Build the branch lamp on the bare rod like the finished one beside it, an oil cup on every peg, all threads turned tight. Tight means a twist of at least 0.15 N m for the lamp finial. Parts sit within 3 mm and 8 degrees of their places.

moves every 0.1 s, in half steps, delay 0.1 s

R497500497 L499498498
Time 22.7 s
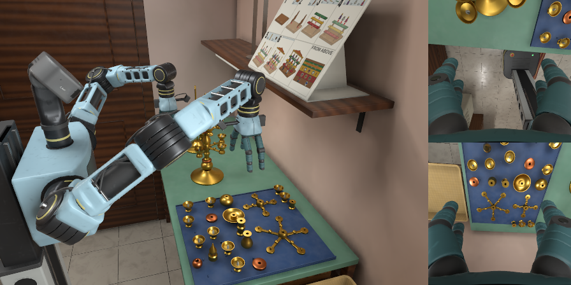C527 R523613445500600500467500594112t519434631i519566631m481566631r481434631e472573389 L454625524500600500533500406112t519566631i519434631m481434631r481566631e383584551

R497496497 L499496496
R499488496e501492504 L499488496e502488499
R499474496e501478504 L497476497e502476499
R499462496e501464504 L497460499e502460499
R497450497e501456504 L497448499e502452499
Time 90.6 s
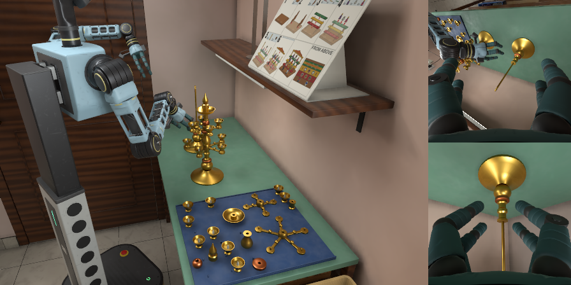C527 R460654595535578552417500556043t519471631i519530631m481528631r481472631e435630492 L411593631541581457492550586112t519566631i519434631m481434631r481566631e315551632

R442544380473522520500
R449548380470522523500
R459550379469522526500
R470552375471522527500
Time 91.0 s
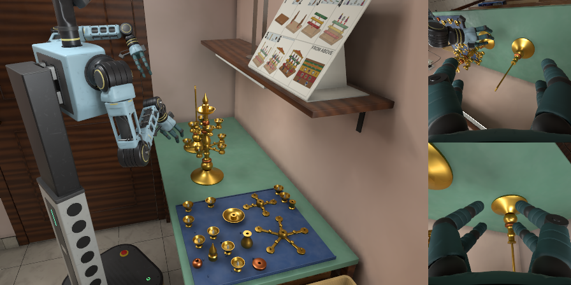C527 R450661575532588536425500566043t519471631i519530631m481528631r481472631e426632481 L411593631541581457492550586112t519566631i519434631m481434631r481566631e315551632

R488552371476522523500
R506548368483524519500
R525542368491526510500
R538538368495528504500e481462394
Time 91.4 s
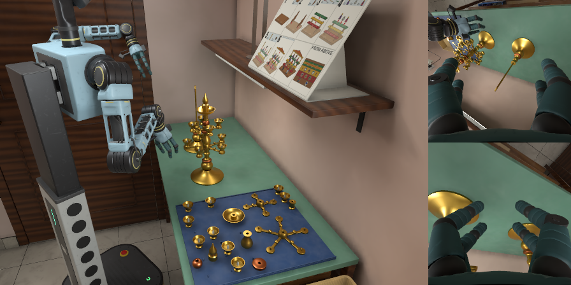C527 R446670554522595520434500575043t519471631i519530631m481528631r481472631e422630467 L411593631541581457492550586112t519566631i519434631m481434631r481566631e315551632

R552532371501528496500
R562526376504530492500
R572520381504530488500
R580516386505530485500
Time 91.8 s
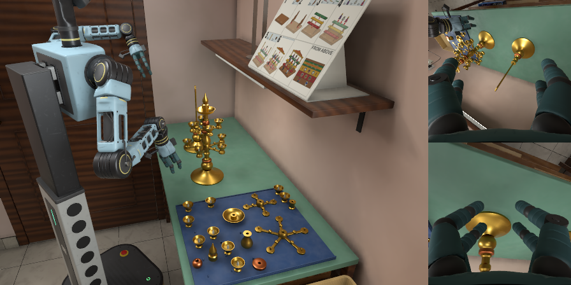C527 R454676532525595516447499585043t519471631i519530631m481528631r481472631e419622449 L411593631541581457492550586112t519566631i519434631m481434631r481566631e315551632

R589510394505530483500
R598506399507528483500e489456453
R604500405507528483500
R608498410505528483500
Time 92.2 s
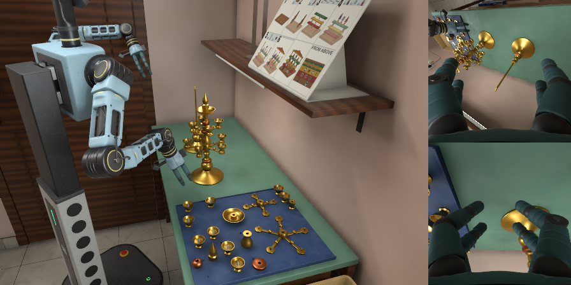C527 R469678513535593514463500593043t519471631i519530631m481528631r481472631e418613437 L411593631541581457492550586112t519566631i519434631m481434631r481566631e315551632

R609494414504530482500
R611494418502530482500
R611492418502530482500
R611492418502530482500
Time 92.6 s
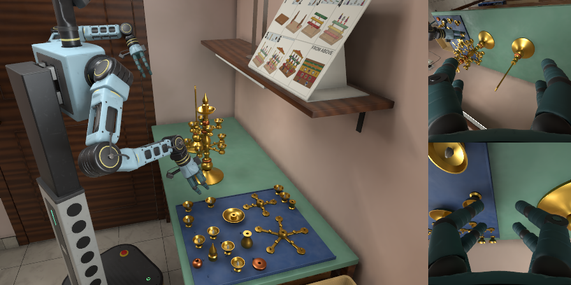C527 R487677498546588510479500598043t519471631i519529631m481528631r481472631e418609433 L411593631541581457492550586112t519566631i519434631m481434631r481566631e315551632

R612490415501530480500
R610490416501530480500
R609490414500532481500
R608492415500532481500
